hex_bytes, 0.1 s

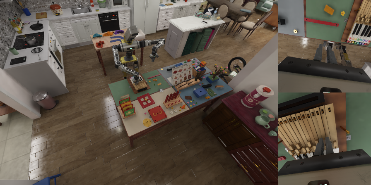R -5 1348 1167, 0 100 0, -91 0 -42, 8. L 241 1126 1447, 1 100 -1, -94 0 -35, 16. Base. Camera 1407, 2 80 60, 100 -3 0

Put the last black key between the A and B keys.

7FE7FF813800800800FFF800800800800800800DBE800800800
